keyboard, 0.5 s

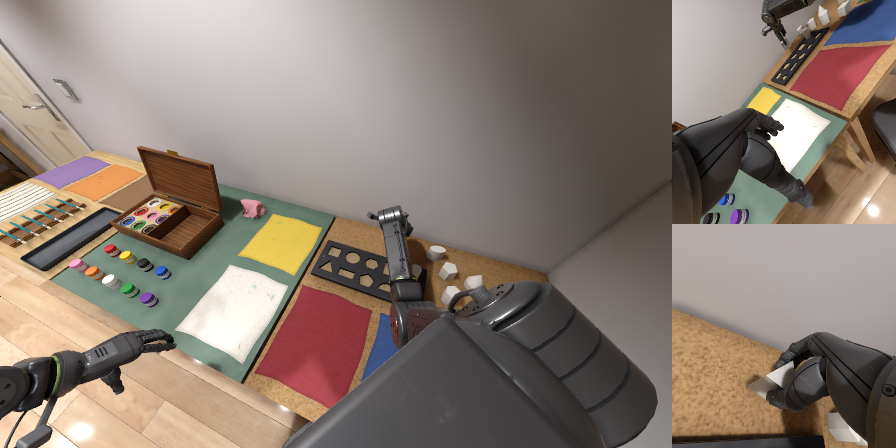R 224 642 543, 0 100 0, 71 0 70, 27, tips 12 17 104, 20 57 105, 5 57 105, -8 36 47, -18 35 43. L -388 533 106, 0 100 0, -60 0 -80, 81, tips 13 10 103, 18 -89 104, 3 -90 105, -11 -90 102, -24 -88 86. Base. Camera 1495, 0 72 69, 100 0 0

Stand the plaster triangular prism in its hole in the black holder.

R> a86 s30 q9 x15
